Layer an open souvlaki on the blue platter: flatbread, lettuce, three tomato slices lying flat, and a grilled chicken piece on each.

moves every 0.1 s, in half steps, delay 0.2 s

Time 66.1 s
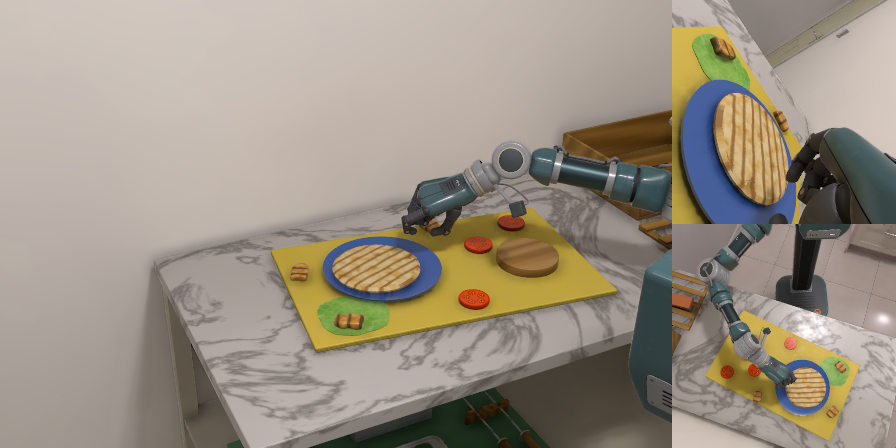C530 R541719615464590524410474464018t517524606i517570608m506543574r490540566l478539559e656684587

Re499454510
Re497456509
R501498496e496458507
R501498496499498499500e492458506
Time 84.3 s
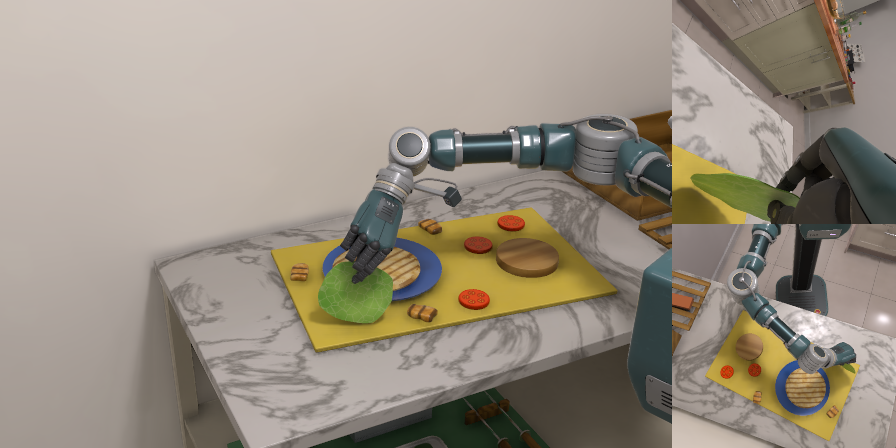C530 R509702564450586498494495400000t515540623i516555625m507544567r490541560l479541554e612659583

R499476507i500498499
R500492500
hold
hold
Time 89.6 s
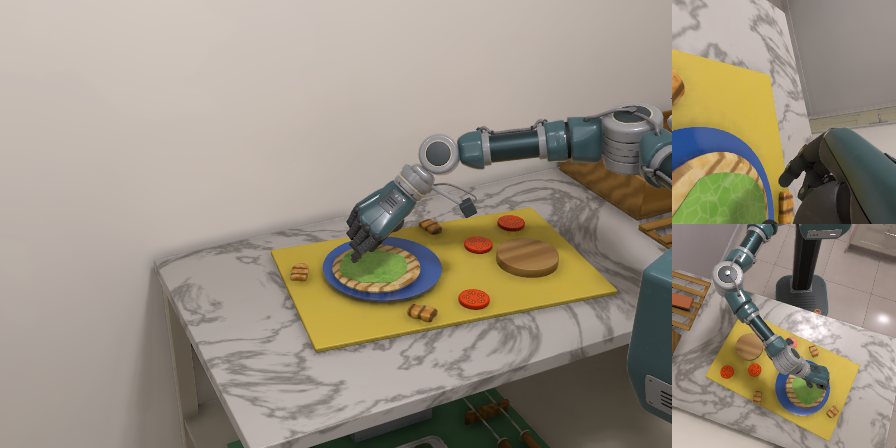C530 R516715596461587530436498423022t515521624i515572625m506544574r491540566l478539559e629657589

R598500554497524497500e588488509
R598500554497524497500
R598498554497524497500
R598500554497524497500
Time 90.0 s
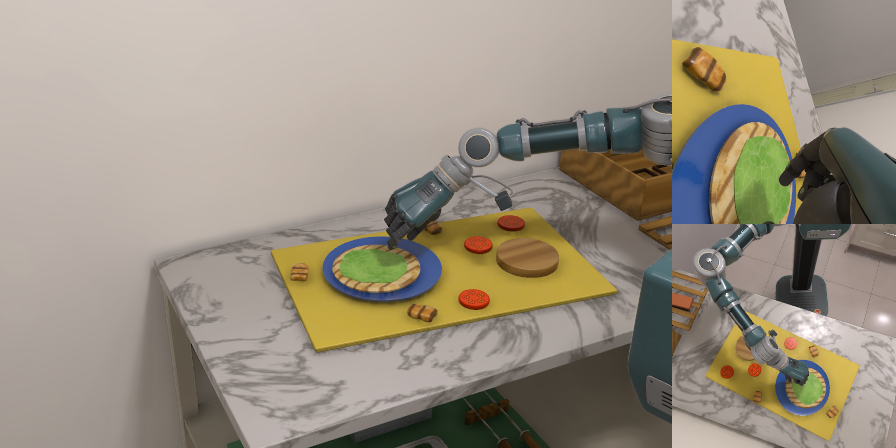C530 R539715609469588535423498437022t515521624i515572625m506544574r491540566l478539559e648654591

R599500556498524496500e576498492
R598502554497524494500e572494488
R598504554496524496500e568502487
R598508554497522497500e568510484
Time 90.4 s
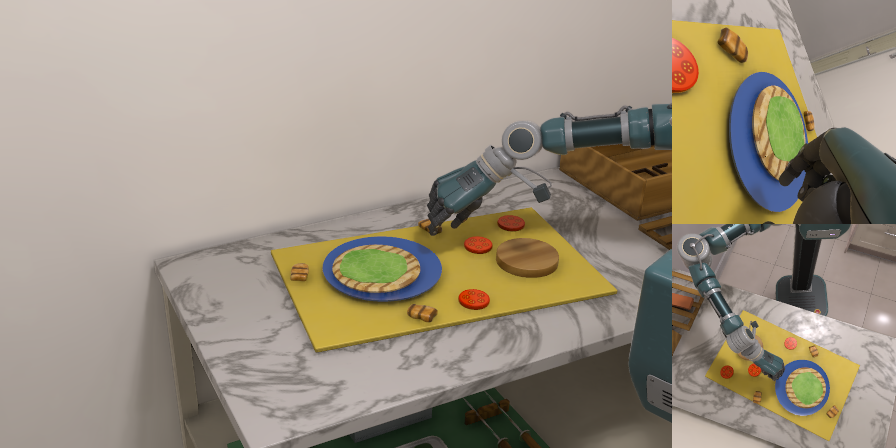C530 R557715620476589538414498449022t515521624i515572625m506544574r491540566l478539559e665654589

R596512556499520499500e565512481
R593514553500518497500
R586514549498516496500
R567512537497512497500
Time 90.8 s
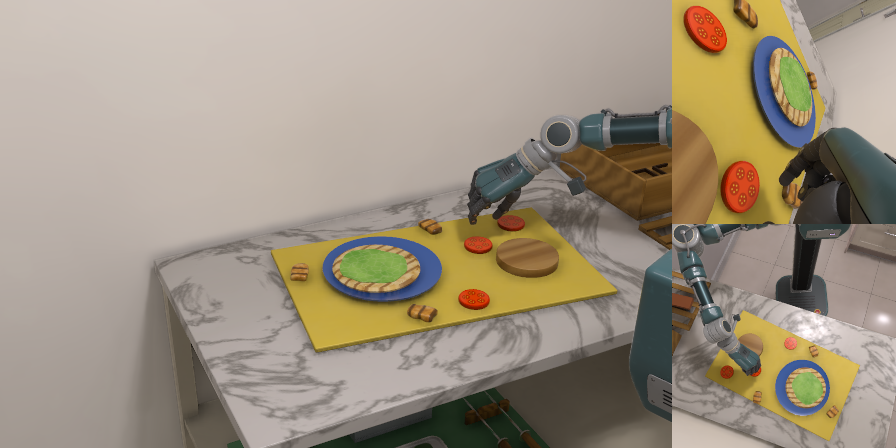C530 R578718632483591539407498463022t515521624i515572625m506544574r491540566l478539559e678656585

R544508523499510499500
R521504509
hold
hold
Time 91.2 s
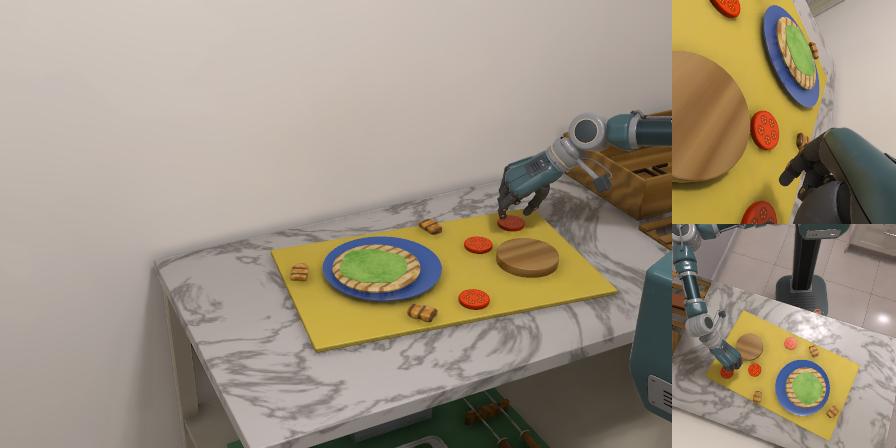C530 R591720639487591539404499471022t515521624i515572625m506544574r491540566l478539559e684658583

hold
hold
R503514497
R507530498
R507540501
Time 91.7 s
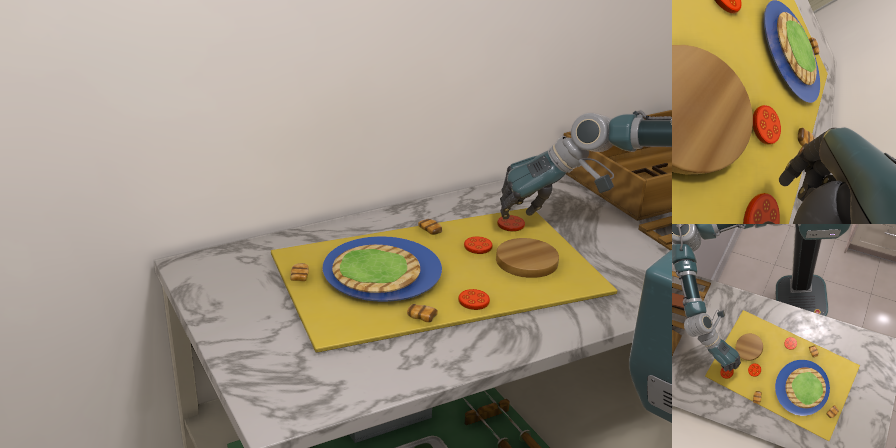C530 R591720639488591539404499471022t515521624i515572625m506544574r491540566l478539559e683658584

R503538506
R493528519e473508511
R487514537e461504515
R481508551e451506520
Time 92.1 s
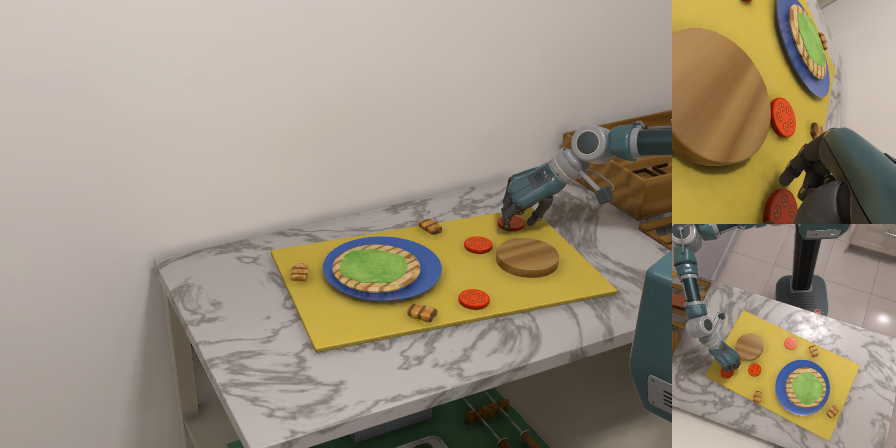C530 R592729642488591539404499471022t515521624i515573625m506544574r491540566l478539559e681660585

R482508560
R483508556
R486508547
R488510538t498499501
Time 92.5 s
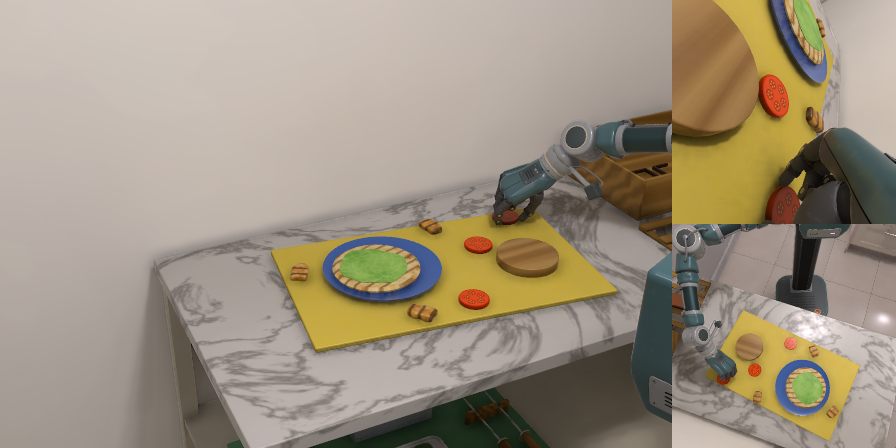C530 R589728651488591539404500471022t516521624i515573625m506544574r491540566l478539559e671661588

R491508530t498495501i500504500
R496504516t497487500i500509500
R502502504t497479500i500514500
R504500498t498478499
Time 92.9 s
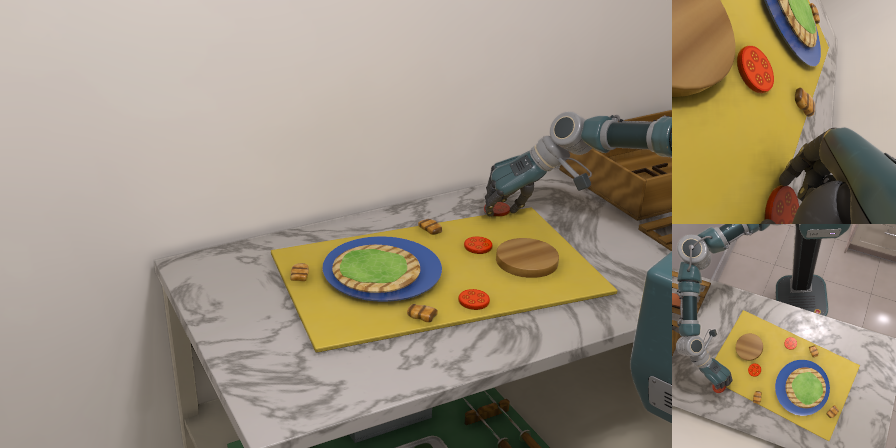C530 R586728658488591539404500471024t516521624i515575625m506544574r491540566l478539559e664663589

Rt500483499i500509500
Rt501499500i500507500
R498498496t501506500i500506500
R496498507t501508501
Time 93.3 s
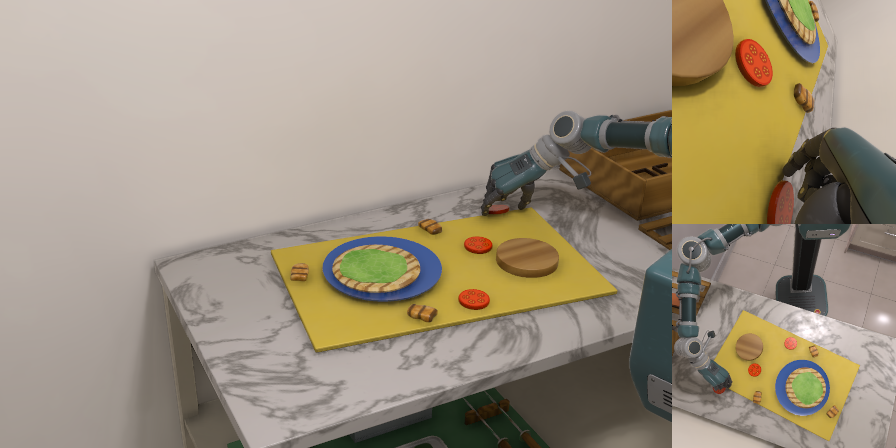C530 R587729659488591539404500471052t514498624i515586625m506544574r491540566l478539559e665663589

R492498520t501502500i501499500
R491504524t501506501i501490501m500499499r500500499l501500499
R492512517t501511500i501485500m500500497r500500497l501500497
R496516510t500501500i500501500m500499500r500500501l500500501
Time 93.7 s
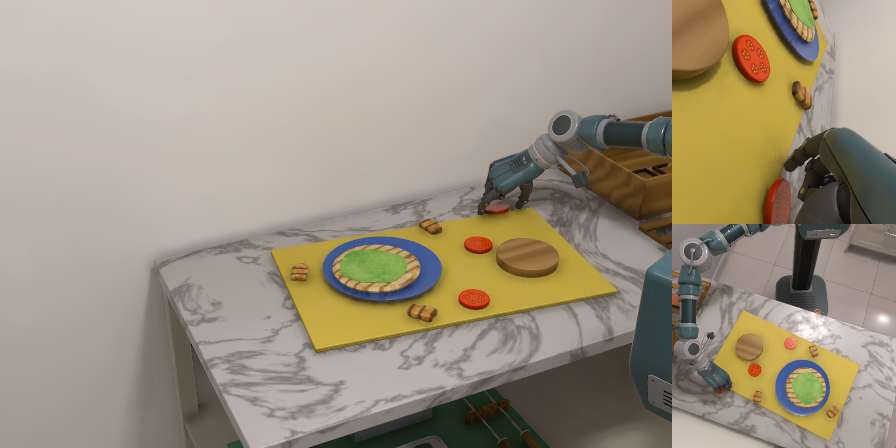C530 R586729662488591539404500471048t515504624i515589625m506544574r491540566l478539559e661664590

R499516504m500500501
R500512500i499509500l500500502
Rt500495500i499502500
Rt501495500
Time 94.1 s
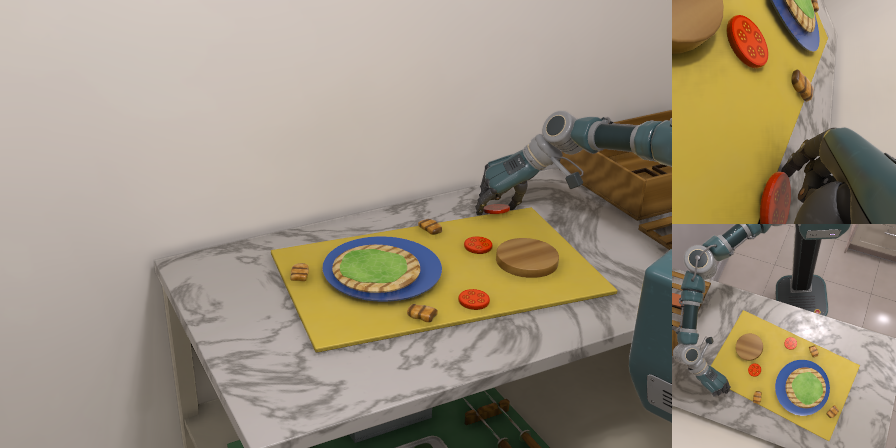C530 R585731664488591539404500471042t514508624i515587626m506543574r491540566l479539560e657666590

hold
R504508498i501500500
R506504494t502496500
R507500490t503496500
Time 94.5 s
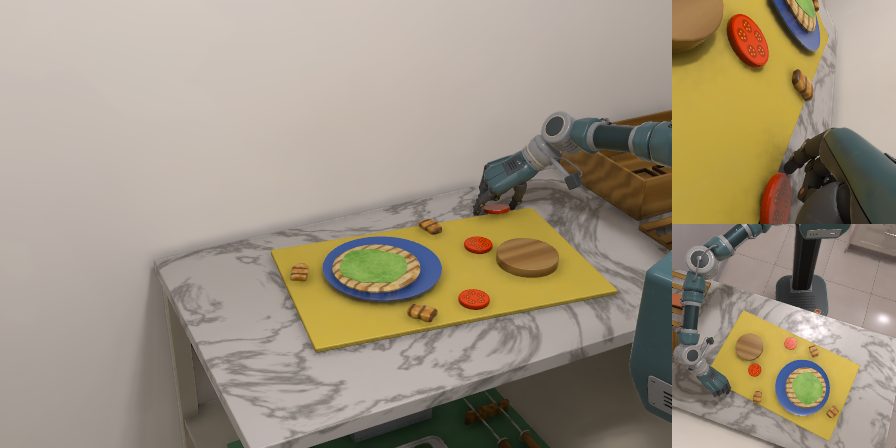C530 R584731664488591539404500471045t513506624i514588625m506544574r491540566l479539560e657667590

R510496487i501499500
R508492486t503500500
Rt501505500i500496500m500500498r500500498l500500498
R501494493t500506500i500497500m500500497r500500497l500500497
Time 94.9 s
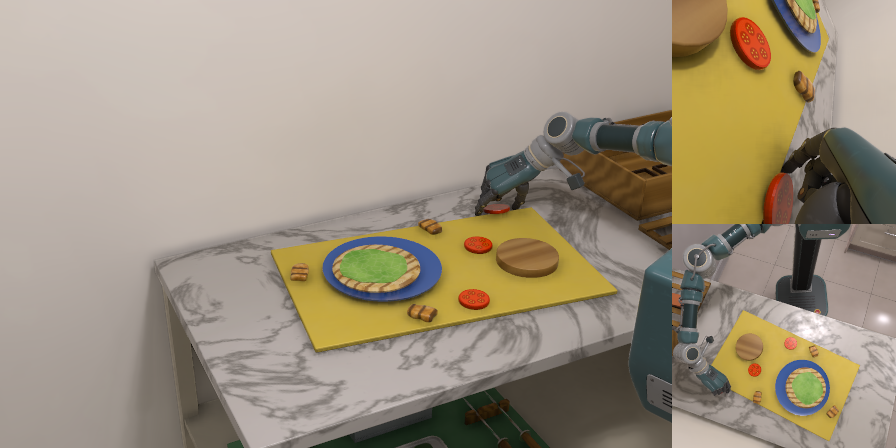C530 R586731663488591539404500471048t515503624i515588625m506544574r491540566l479539560e660666590

Rt500506500i500497500m500500497
Rt500505500i500497500m500500497r499500497l500501498
Rt500505500i500497500
Rt500504500i500496500
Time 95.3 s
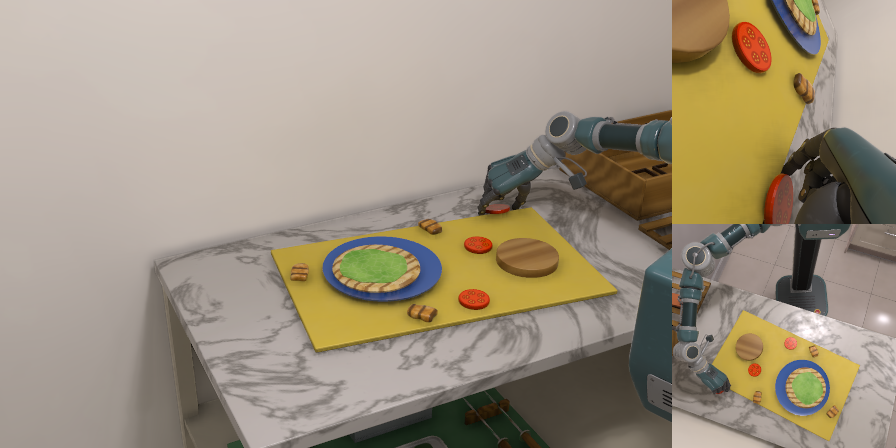C530 R586731663488591539404500471040t515509624i515584625m506544571r490540563l479539557e661665590

Rt500504500m500500499
Rt500504500i500497500r500501499l501500499
Rt501504500i500497500
R500492494e496496502
R501478493t501504500i501496500e499484501
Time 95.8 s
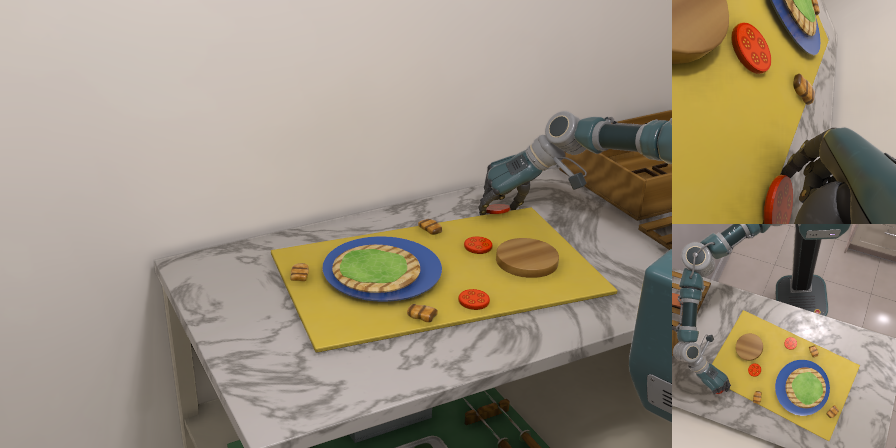C530 R586731663488591539404500471035t514513624i515581625m506544569r490541562l479540556e661665590

R505460483e520478497
R510446466i500496500e541474492
R514446456t500504500e549474489
R512450459e539474491
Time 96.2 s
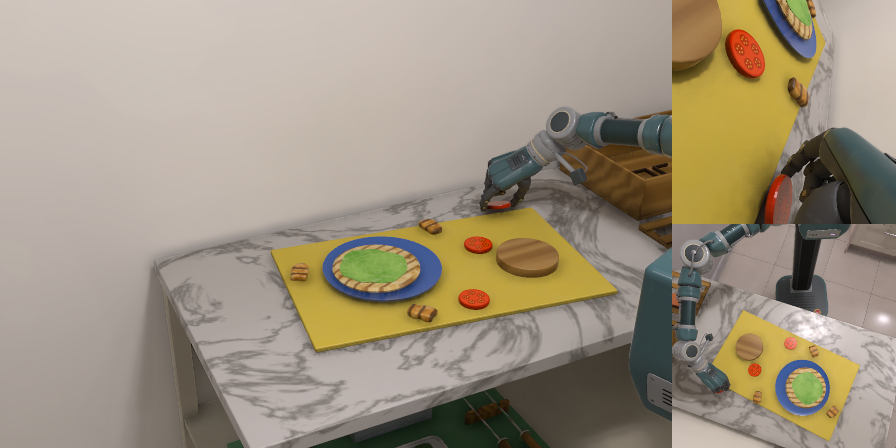C530 R586726661488591539404500471033t515514624i516580626m506544569r490541561l479540555e666661589

R508468472
R502484486t500503500l500500501
Ri500497500m500500501r500500501
Rt500502500i500498500m500500502l500499501
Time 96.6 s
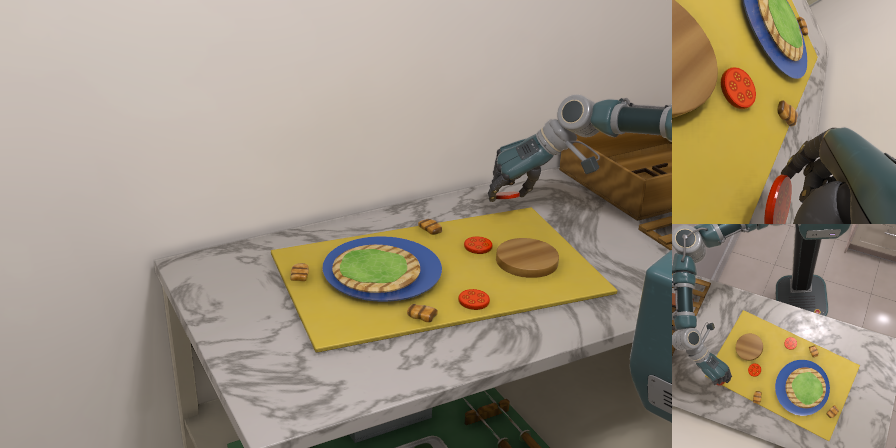C530 R589717654488591539404500471032t515515624i515580626m506544569r490541561l479540555e672657588

Rr500499502l500499501
R493498490500498500500t500502500m500500502
R477498481501496501500l501500501
R453498469504494501500r500500501l501500501
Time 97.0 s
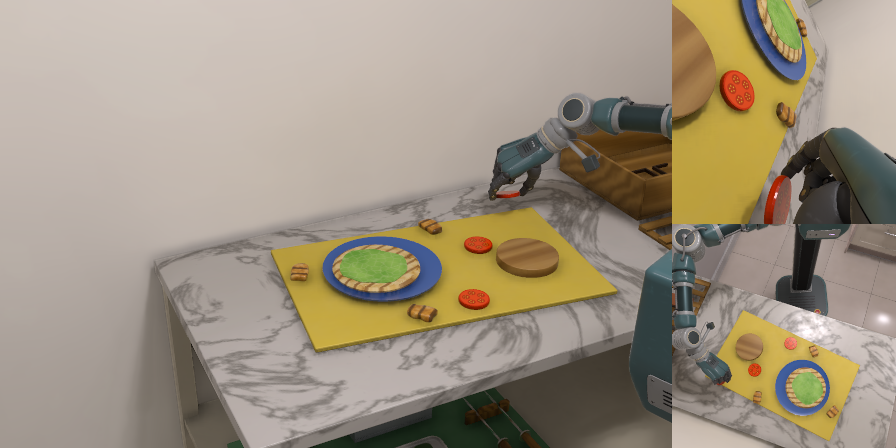C530 R588717654488591539404500471033t515514625i515580626m506544571r490540563l478539557e672657588

R430498455504490501500t500502500m500500501
R415498444504488501500i500499500l500500501
R408498440506486503500e452492510
R407498439507486504500r500500501e451492508
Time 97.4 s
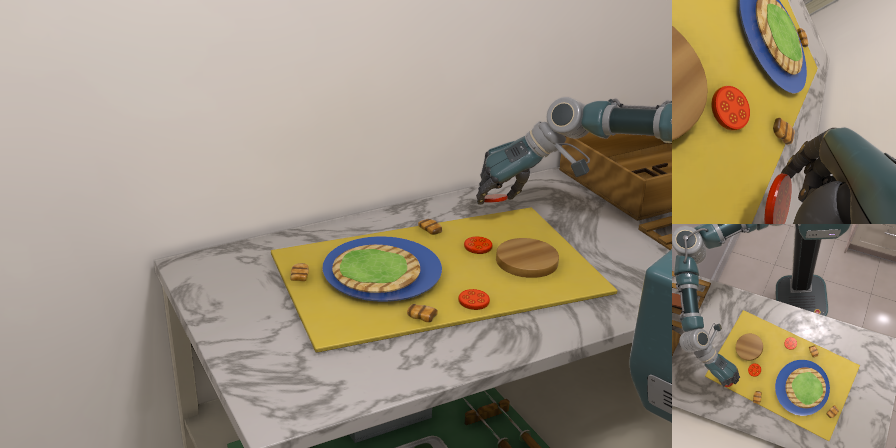C530 R577717647485590540406499466033t515514625i515580626m506544572r490540564l479539558e667656589

R407498439506486503500i500498500e442494509
R408500437506488503500t500504500i500496500e441500507
R405500437504488504500m500500499r500500499l500500499e435496504
R405498437504486504500m500500498r500500498
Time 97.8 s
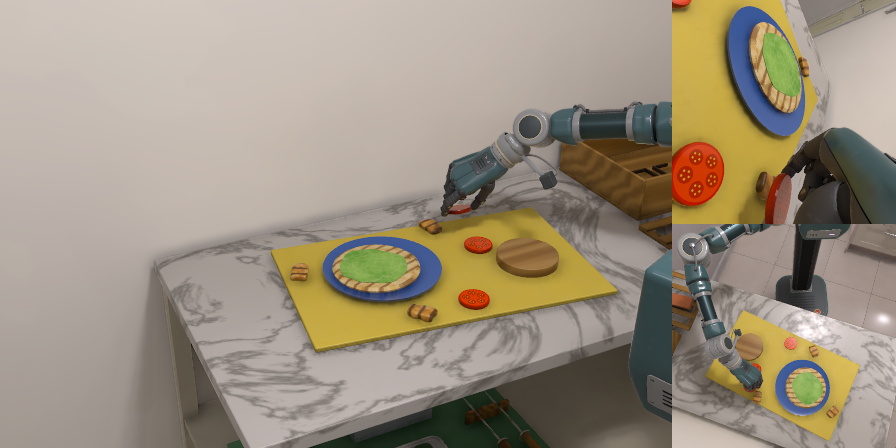C530 R557717636479588542410500457033t515514625i515580626m506544572r490540565l479539558e656654590

R405496440506486503500
R407500439506486503500t500503499
R407498439506486503500t500502499i501498499e425504492
R409498441506486503500m500500501l501500500e423502488
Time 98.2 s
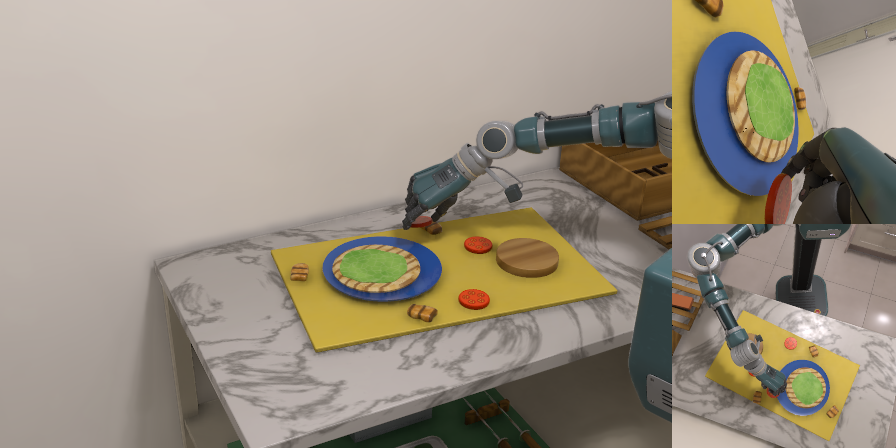C530 R534717622473586543415500447032t515515625i515580626m506544571r490540563l478539557e641654590

R412498441504488504500t500502500r500500501e425510486
R431510454504490504500i500498500e437518487
R461528471t500503500i500497500
R487536488501498501500
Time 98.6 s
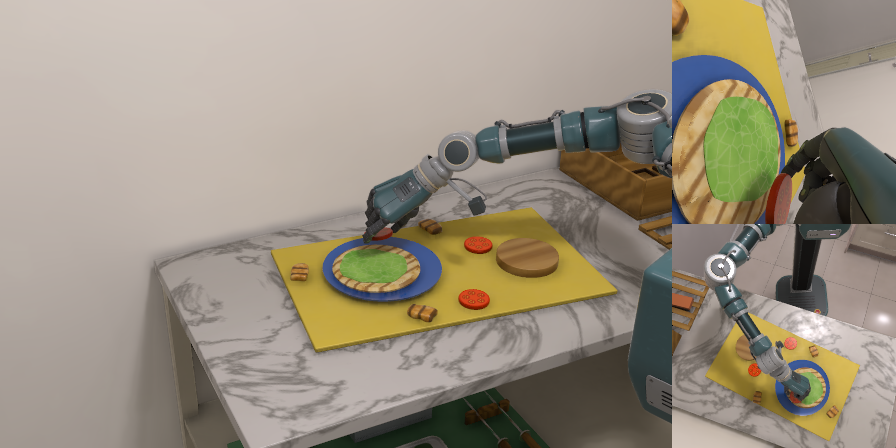C530 R517717612468584543420500440033t515514624i515580625m506544571r490540564l479539557e626655588

R498534496t500504500r500500499
R500520497t500503500
Rt500499500i500501500m500500501r500500501l500500501
Rt500494500i500505500m500500502r500500502l500500502
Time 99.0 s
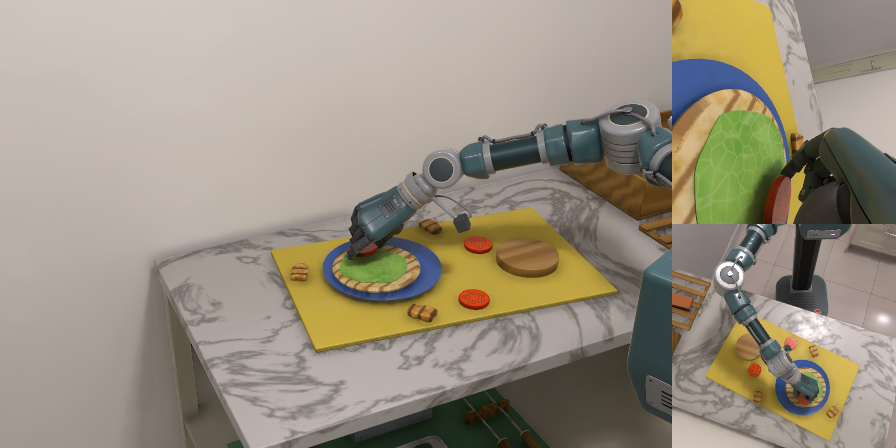C530 R514724610467584543421500439032t515514624i515580625m506544572r490540563l479539557e624659587

Rt500493500i500506500m500500503
Ri500505500m500500502r500500502
Rr500500501
hold
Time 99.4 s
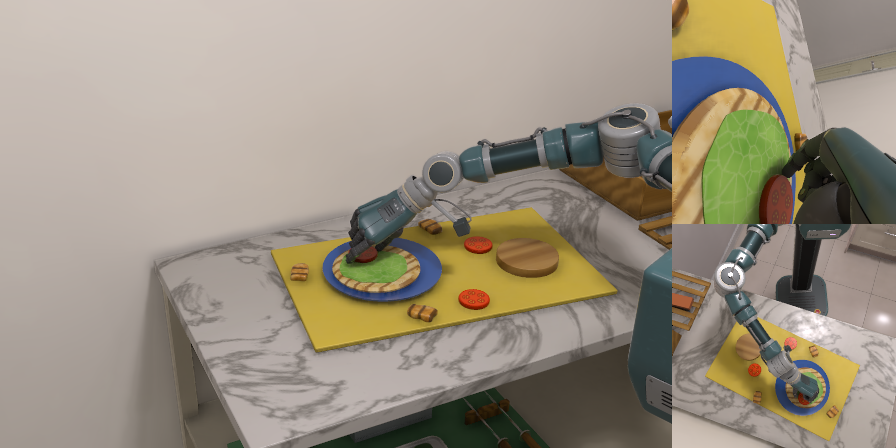C530 R514725610467584543421500439040t515509624i515585625m506543574r490540565l479539559e624659587

hold
R501492496
R500476497
R500464497
R501462496
